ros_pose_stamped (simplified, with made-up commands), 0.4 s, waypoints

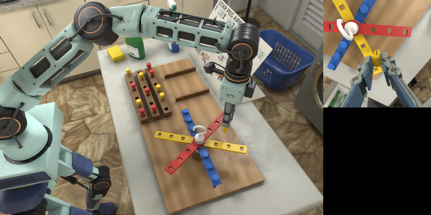R 659 -65 211, 0 0 -100, 58 81 0, 19. Base. Camera 419 -509 843, 6 65 -76, 98 -18 -8
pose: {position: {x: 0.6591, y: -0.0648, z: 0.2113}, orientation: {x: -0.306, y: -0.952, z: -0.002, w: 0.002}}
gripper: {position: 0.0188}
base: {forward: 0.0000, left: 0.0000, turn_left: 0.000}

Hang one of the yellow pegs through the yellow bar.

pose: {position: {x: 0.6971, y: -0.1175, z: 0.1936}, orientation: {x: -0.223, y: -0.975, z: -0.005, w: -0.004}}
gripper: {position: 0.0000}
base: {forward: 0.0000, left: 0.0001, turn_left: 0.000}
